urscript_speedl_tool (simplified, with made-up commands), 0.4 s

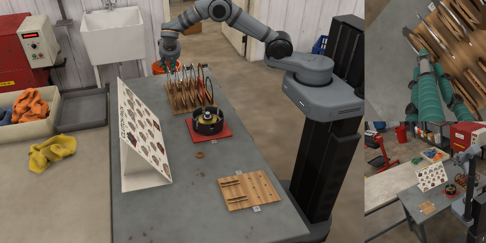R -110 720 1407, -9 87 49, 98 -1 20, 28. Base. Camera 1753, -4 60 80, 100 6 0

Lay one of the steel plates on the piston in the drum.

speedl(in_tool([0.005, 0.002, 0.067, 0.01, 0.02, 0.01]), a=5)
rq_move(200)
set_base([0.000, 0.000, 0.000])
